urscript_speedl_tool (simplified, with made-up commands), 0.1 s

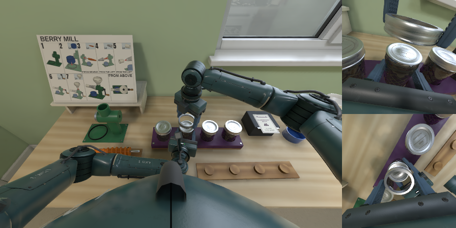R 66 408 348, 0 100 0, 71 0 -71, 71. L 69 504 353, 23 29 93, 97 0 -24, 64. Base. Head 0 47. Camera 565, 0 73 68, 100 0 0

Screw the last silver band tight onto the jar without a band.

right: speedl(in_tool([0.010, -0.004, 0.045, 0.00, 0.00, 0.00]), a=5)
right: rq_move(112)
left: speedl(in_tool([0.000, 0.000, 0.000, 0.00, 0.00, 0.00]), a=5)
left: rq_move(130)
set_base([0.000, 0.000, 0.00])
set_head([0.00, 0.00])
